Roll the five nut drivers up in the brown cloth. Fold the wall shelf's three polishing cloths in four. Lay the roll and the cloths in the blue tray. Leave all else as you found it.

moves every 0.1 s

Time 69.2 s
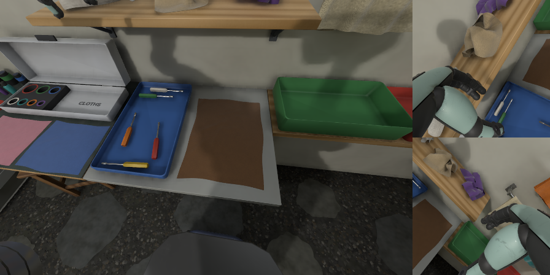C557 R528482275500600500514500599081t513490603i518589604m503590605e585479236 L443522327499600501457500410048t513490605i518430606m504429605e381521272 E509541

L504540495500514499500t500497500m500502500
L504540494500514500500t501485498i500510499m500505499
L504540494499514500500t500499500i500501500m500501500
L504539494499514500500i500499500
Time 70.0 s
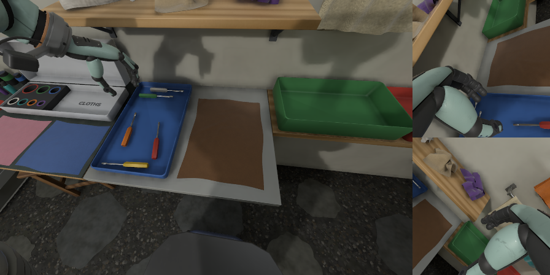C557 R528482275500600500514500599081t513490603i518589604m503590605e585479236 L446562322500600500421500439041t513487605i518433605m504434605e372531263 E509541

L503537494500514500500
L503536494500514500500
L502535495500514500500
L502535495500514500500
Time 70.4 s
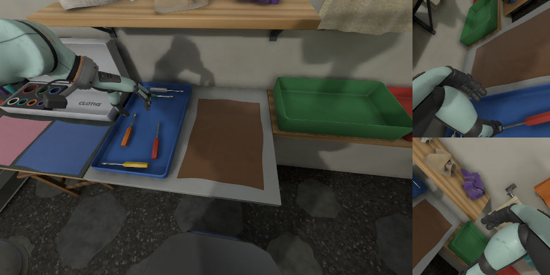C557 R528482275500600500514500599081t513490603i518589604m503590605e585479236 L447579320500600500410500457042t513488605i518433605m504433605e371535263 E509541

L503535495500514500500
L502535495500514500500
L502534495500514500500
L502530495500513500500
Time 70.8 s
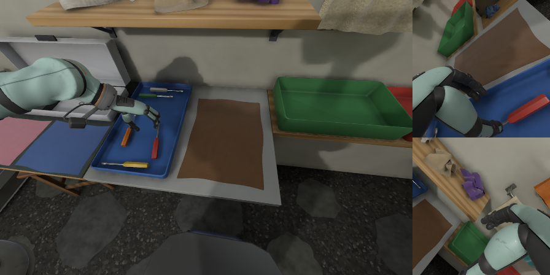C557 R528482275500600500514500599081t513490603i518589604m503590605e585479236 L448595319500600500402500478042t513488605i518433605m504433605e372543266 E509541

L501526496500512501500
L501520497500509501500
L501514497500506500500
L501506497
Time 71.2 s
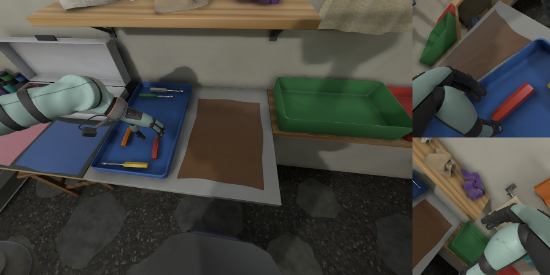C557 R528482275500600500514500599081t513490603i518589604m503590605e585479236 L448605318500600500400500492042t513488605i518433605m504433605e372550269 E509541

hold
hold
hold
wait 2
L501497499
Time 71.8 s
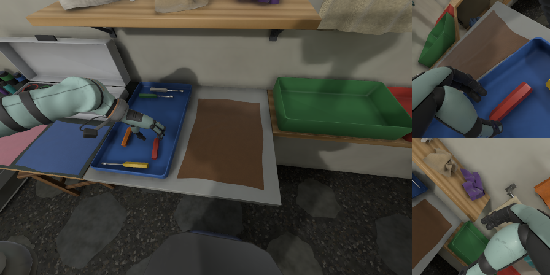C557 R528482275500600500514500599081t513490603i518589604m503590605e585479236 L448606317500600500400500492042t513488605i518433605m504433605e372550269 E509541

hold
hold
hold
L501500499
L501502498
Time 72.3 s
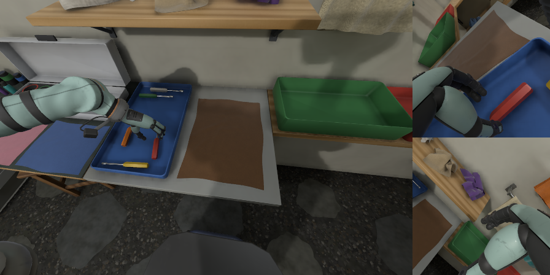C557 R528482275500600500514500599081t513490603i518589604m503590605e585479236 L448606317500600500400500492042t513488605i518433605m504433605e372550269 E509541

L501505498501501500500
L501507498
L502508498
L502508497
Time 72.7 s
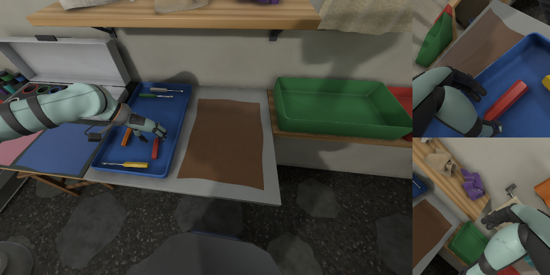C557 R528482275500600500514500599081t513490603i518589604m503590605e585479236 L449609317500600500400500493042t513488605i518433605m504433605e373552269 E509541

L502508497e502503503
L502507498
L501505498
L501504498
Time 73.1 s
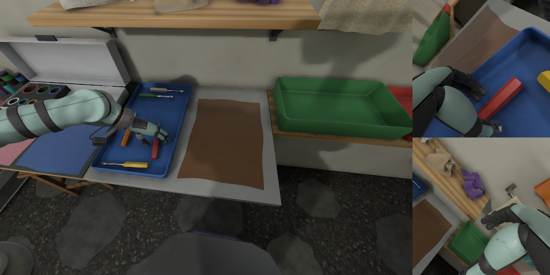C557 R528482275500600500514500599081t513490603i518589604m503590605e585479236 L449613316500600500400500493042t513488605i518433605m504433605e373553270 E509541

hold
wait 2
Lt500495500i500505500m500505500
hold
Lt500495500i500505500m500505500
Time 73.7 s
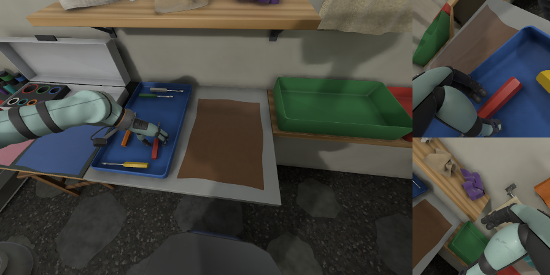C557 R528482275500600500514500599081t513490603i518589604m503590605e585479236 L449614316500600500400500493035t513485605i518437605m504437605e373553270 E509541

Lt500495500i500505500m500505500
Lt500495500i500505500m500505500
Lt500495500i500505500m500505500
Lt500495500i500505500m500505500
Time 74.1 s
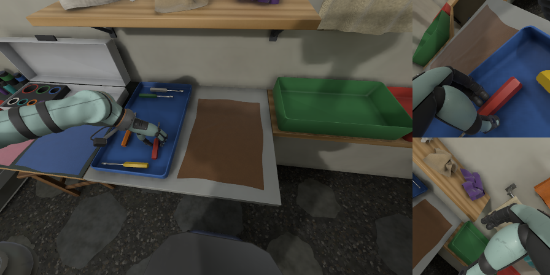C557 R528482275500600500514500599081t513490603i518589604m503590605e585479236 L449614316500600500400500493024t513479605i518443605m504443605e373553270 E509541

Lt500495500i500505500m500505500
Lt500495500i500505500m500505500
Lt500495500i500505500m500505500
Lt500494498i500504499m500502499
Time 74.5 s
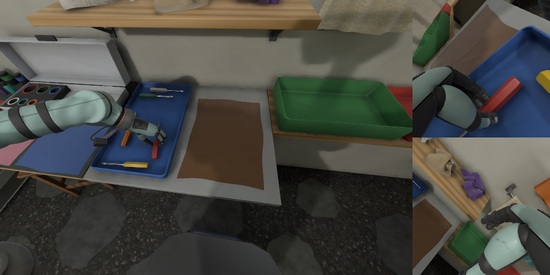C557 R528482275500600500514500599081t513490603i518589604m503590605e585479236 L449614316500600500400500493016t513476605i518447606m504447606e373553270 E509541

Lt501483494i499510496m500505497
Lt503473488i499516493m500508496
Lt503471487i499518492m500510496
Li499519492
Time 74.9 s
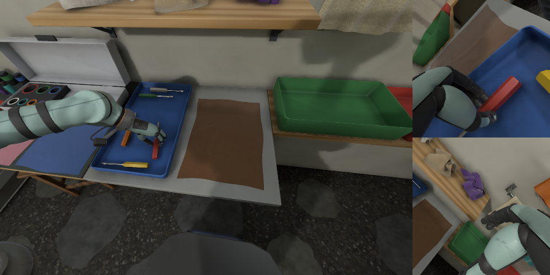C557 R528482275500600500514500599081t513490603i518589604m503590605e585479236 L449614316500600500400500493013t513473604i517448605m503448605e373553270 E509541

hold
hold
L501490499i504520492
L501482499500498500500
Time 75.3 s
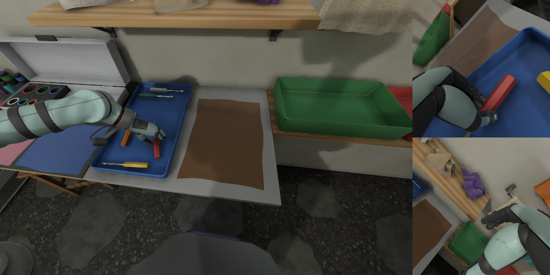C557 R528482275500600500514500599081t513490603i518589604m503590605e585479236 L449612316500600500400500493012t514473604i515448605m503449605e373553270 E509541

L502476499500496501500
L504474499500495501500t501472487i497518492m501510495
L507480498500491500500
L510488498500488499500
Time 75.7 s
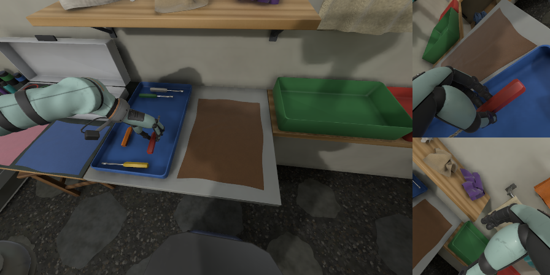C557 R528482275500600500514500599081t513490603i518589604m503590605e585479236 L451603316499600500401499484013t511474604i522450605m504447606e372547269 E509541

L515491498500486500500
L520493497500485500500t505471487i495515493m500512494
L524493497500486500500
L527494496500486500500
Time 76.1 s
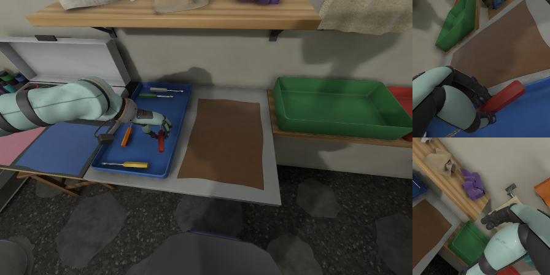C557 R528482275500600500514500599081t513490603i518589604m503590605e585479236 L458601315499600500406499465013t511474604i521450605m504447605e374547272 E509541

L529494496500485499500t507471487i496516493m500512495
L531495496500485499500
L531496497500486500500
L531497496500486500500
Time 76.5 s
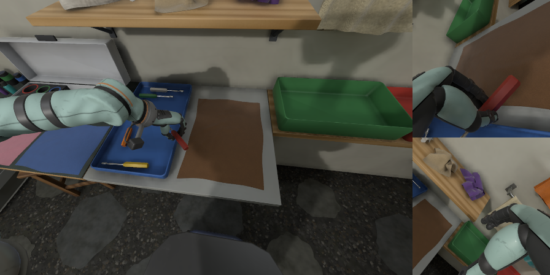C557 R528482275500600500514500599081t513490603i518589604m503590605e585479236 L470599314500600500416500446013t514474604i516449605m503449605e382552282 E509541

L530497496500485500500i501518492m500508496
L528498496500485500500
L530499496501485499500t500471487i501519492m501507497
L533499496501485499500
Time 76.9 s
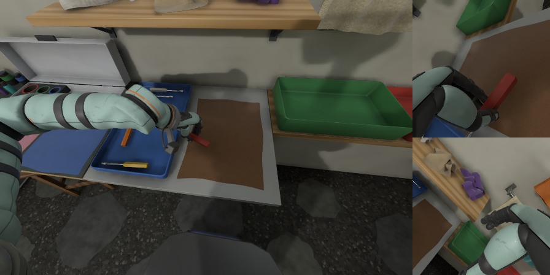C557 R528482275500600500514500599081t513490603i518589604m503590605e585479236 L485599313500600500432500426012t516474604i515448605m503450604e395556294 E509541

L535500495500486500500
L535501495500486500500t499472487
L535502495500485500500
L534503495500485500500
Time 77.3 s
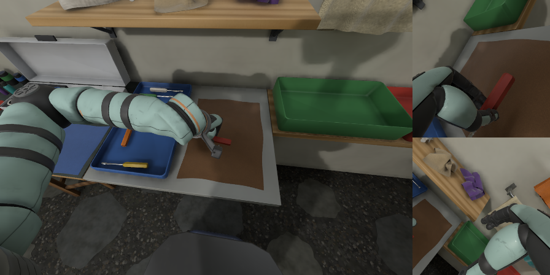C557 R528482275500600500514500599081t513490603i518589604m503590605e585479236 L499600312499600500448500415012t516474604i513448605m503450604e416557304 E509541

L530504496501486499500t498472487
L525505496501486499500
L518506496500486500500
L513507498500486500500
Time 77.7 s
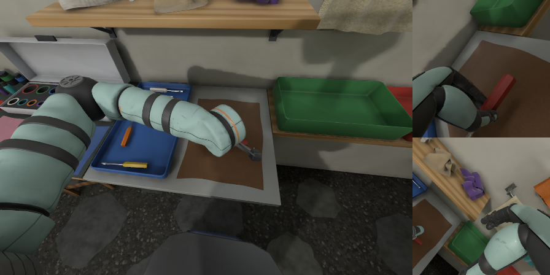C557 R528482275500600500514500599081t513490603i518589604m503590605e584479236 L512603310499600500471500404012t514474604i513448605m504450605e433556308 E509541

L507513499500489499500t498472487i503520491
L501518498500493499500
L499519498500495500500
L499516499i497516493m500512495
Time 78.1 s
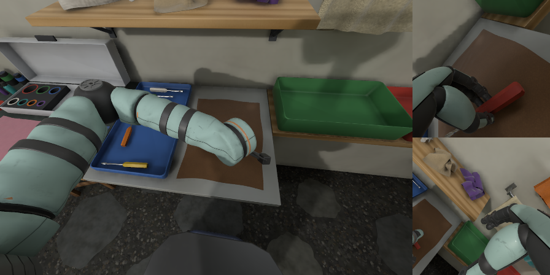C557 R528482275500600500514500599081t513490603i518589604m503590605e585479236 L514611310500600500484500401012t507473604i521451604m505446606e439559308 E509541

L499509499500499500500t506473488i496514494m499513494
Lt509473488
hold
Lt510473488i499516493
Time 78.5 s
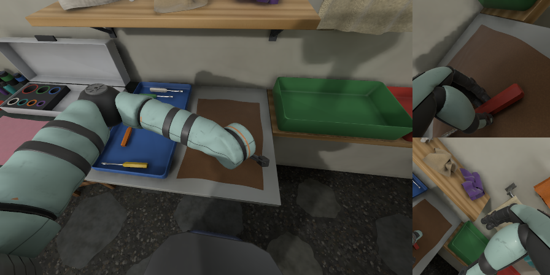C557 R528482274500600500514500599081t513490603i518589604m503590605e585479236 L514613310499600500484500401013t507473604i518450605m503446606e439561307 E509541

hold
hold
L499499499
hold
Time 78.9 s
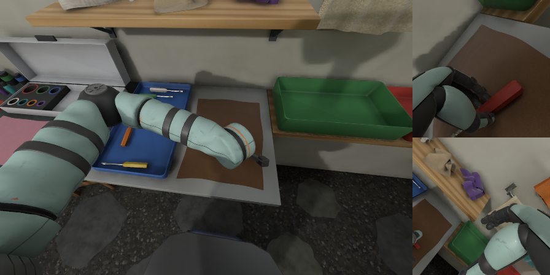C557 R528482275500600500514500599081t513490603i518589604m503590605e585479236 L514613310500600500484500401013t510474604i520450605m503447605e439561307 E509541

hold
Lt507471487
hold
hold
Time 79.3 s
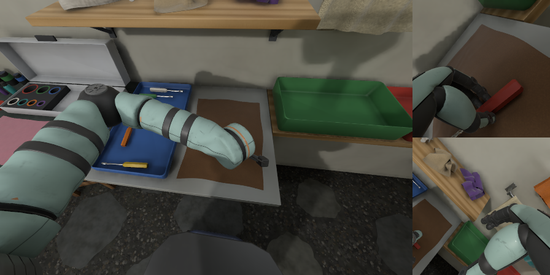C557 R528482275500600500514500599081t513490603i518589604m503590605e585479236 L514614310500600500484500401013t511474604i520449605m503448605e439561307 E509541

L499498499501497500500
L499499500501494499500t507471487i497517492m501511495
L500499500500493499500
L500499499500493500500
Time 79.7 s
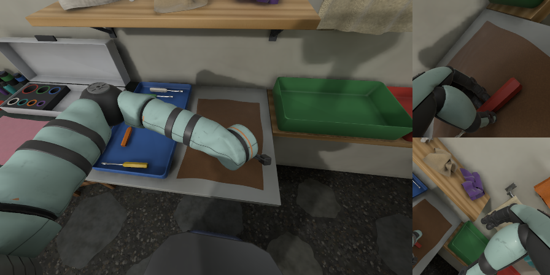C557 R528482275500600500514500599081t513490603i518589604m503590605e585479236 L514614310500600500493500400013t512474604i519449605m503448605e440560307 E509541

L499499499
hold
hold
Lt504477491i498514494m500507497
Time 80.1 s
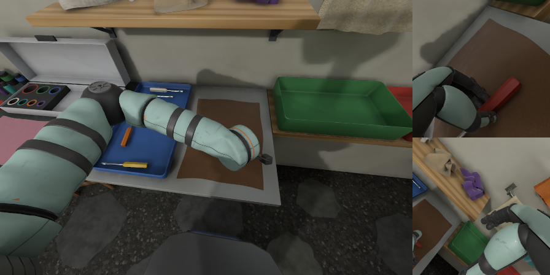C557 R528482275500600500514500599081t513490603i518589604m503590605e585479236 L513614310500600500495500400013t513474604i519449605m503449605e441559308 E509541

Lt501492498i499505499m500502499
Lt500501500i501500500m500499500
Lt500501500i501499500
Lt500501500i501499500m500498500
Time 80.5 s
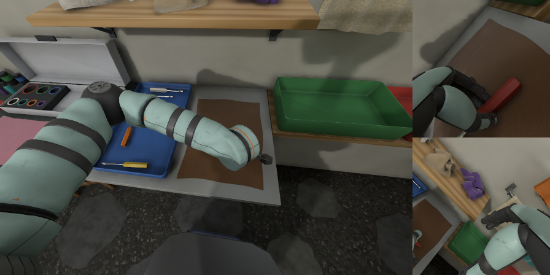C557 R528482275500600500514500599081t513490603i518589604m503590605e585479236 L513614310500600500495500400017t513477605i519447605m503447605e441559308 E509541

Lt500502500i500498500m500498500
Lt500505500i500494500m500494500
Lt500507500i499492500m500492500
Li499494500m500494500
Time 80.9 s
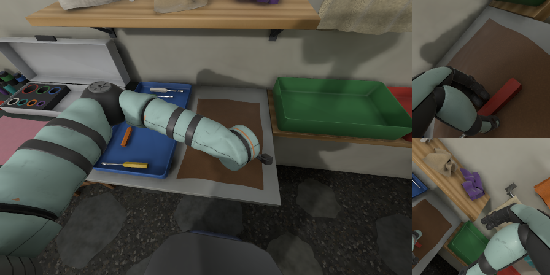C557 R528482275500600500514500599081t513490603i518589604m503590605e585479236 L513614310500600500495500400029t513482605i519440606m503440605e441560308 E509541

Lt500503500
hold
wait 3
L500489499t500499500
L499480500500499500500
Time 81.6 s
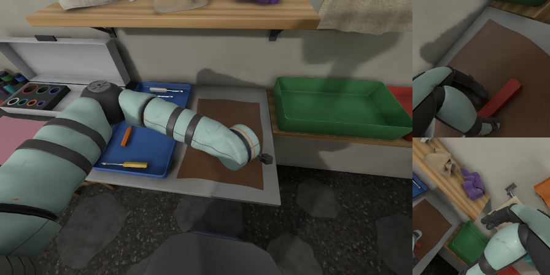C557 R528482275500600500514500599081t513490603i518589604m503590605e585479236 L513612310500600500495500400032t513483605i518439605m503439605e441558308 E509541

L498476501
L497476502
L492481506
L486487512499501500500
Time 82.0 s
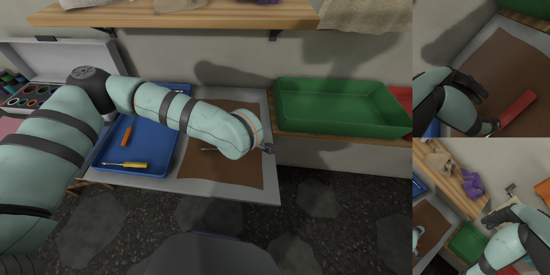C557 R528482275500600500514500599081t513490603i518589604m503590605e584479236 L512603312500600501496501400032t513483605i518439605m503439605e439551308 E509541

L478490517
L472491522500501500500
L466492526
L462494528
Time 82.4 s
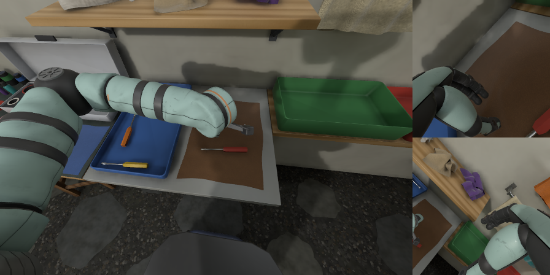C557 R528482275500600500514500599081t513490603i518589604m503590605e585479236 L500599322500600499494499400031t513483605i518439605m503439605e424551307 E509541

L460494530501501500500
L458495532
L458496532500501500500
L459497531
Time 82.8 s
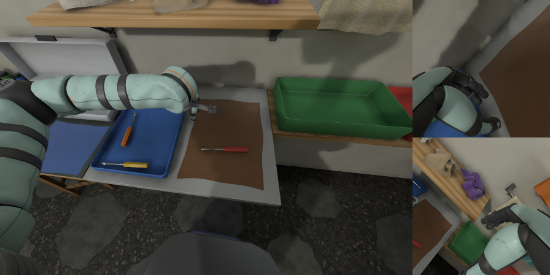C557 R528482275500600500514500599081t513490603i518589604m503590605e585479236 L482598336500600500492500400031t513483605i518439605m503439605e406552300 E509541

L462498530
L465498528
L466499526
L468500525501501500500
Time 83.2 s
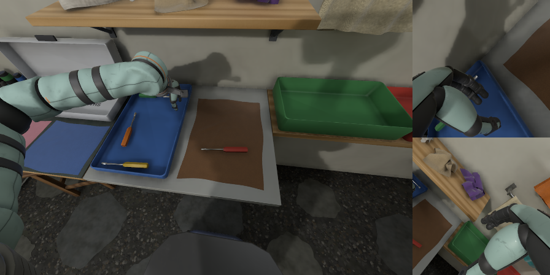C557 R528482275500600500514500599081t513490603i518589604m503590605e585479236 L465598349501600499492499400031t513483605i518439605m503439605e395553294 E509541

L468501525
L468502526
L469503526
L469504526
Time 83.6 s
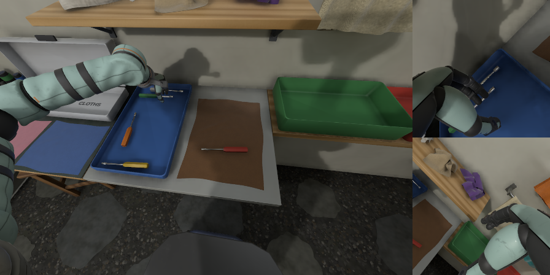C557 R528482275500600500514500599081t513490603i518589604m503590605e585479236 L451599361501600500491500400031t513483605i518439605m503439605e391554291 E509541

L470505526
L469505525
L472505523
L476505520
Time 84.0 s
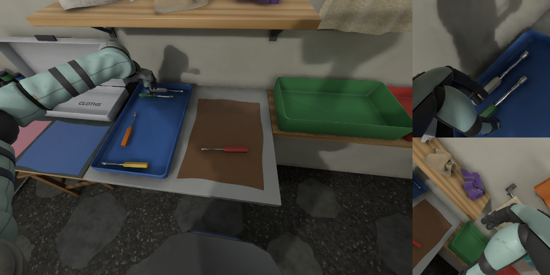C557 R528482275500600500514500599081t513490603i518589604m503590605e585479236 L439602372501600500491500400031t513483605i518439605m503439605e390556290 E509541

L481505516
L486503511
L494500505
hold
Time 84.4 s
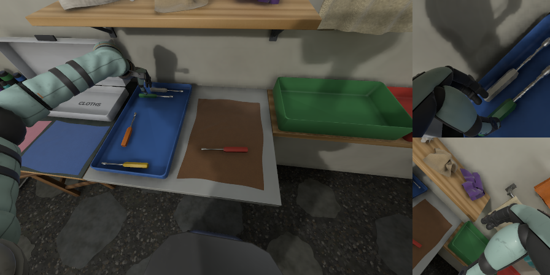C557 R528482274500600500514500599081t513490603i518589604m503590605e585479235 L431605379501600500491500400031t513483605i518439605m503439605e391557291 E509541

hold
hold
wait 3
L501498498
hold
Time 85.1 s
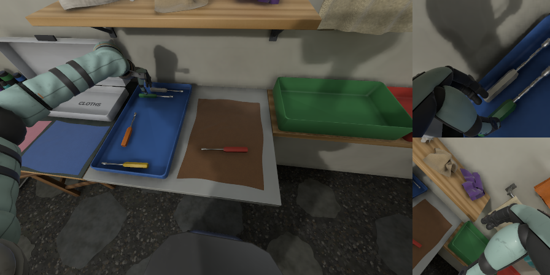C557 R528482274500600500514500599081t513490603i518589604m503590605e585479236 L431605379500600500491500400031t513483605i518439605m503439605e391557291 E509541

L501498499
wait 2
L501500499
L501502499
L501505498
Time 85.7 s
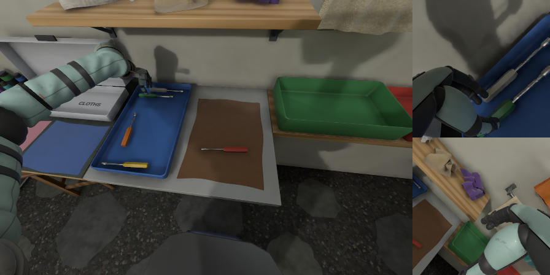C557 R528482274500600500514500599081t513490603i518589604m503590605e585479236 L431605379501600500491500400031t513483605i518439605m503439605e391558291 E509541

L501507499
L500509499500501501500
L500510499
L501509499
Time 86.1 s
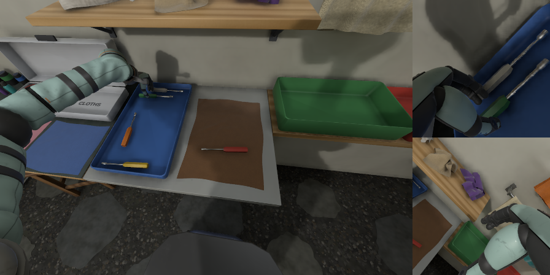C557 R528482274500600500514500599081t513490603i518589604m503590605e585479236 L431610379500600500491500400031t513483605i518439605m503439605e392560291 E509541

L501508499
L501506499
L501503499
L501501499
